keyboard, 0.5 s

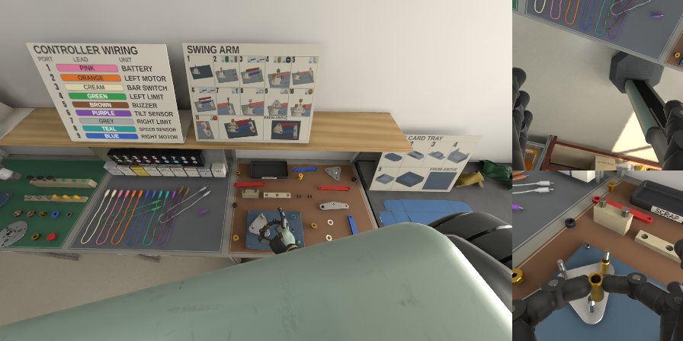R 45 705 208, -45 50 74, 82 -10 57, 8, tips 0 -15 129, 23 78 145, 0 11 131, -23 78 145. L -486 235 134, 0 100 0, 97 0 23, 126, tips 0 76 145, 23 -74 147, 0 -74 147, -23 -74 147. Base. Head -13 56. Camera 1614, 0 83 56, 100 0 0

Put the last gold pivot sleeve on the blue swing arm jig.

R> a4 f2 s4 i5 q3 j8 x8 thumb 0 -1 1 index 0 5 -1 middle 0 2 1 ring 0 5 -3
